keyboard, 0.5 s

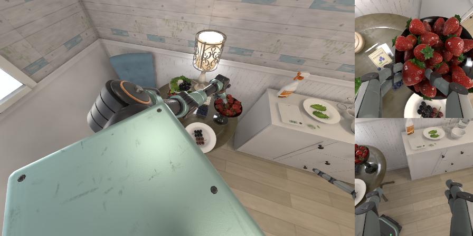R 622 513 33, 32 74 59, 88 0 -48, 126, tips 0 -75 146, 12 74 147, -12 74 147. L 324 693 590, 29 94 19, 53 0 -85, 43, tips 0 30 145, 12 -29 146, -12 -30 147. Camera 917, 0 85 53, 100 0 0

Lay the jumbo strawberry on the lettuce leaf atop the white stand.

L> a1 r10 s6 x15
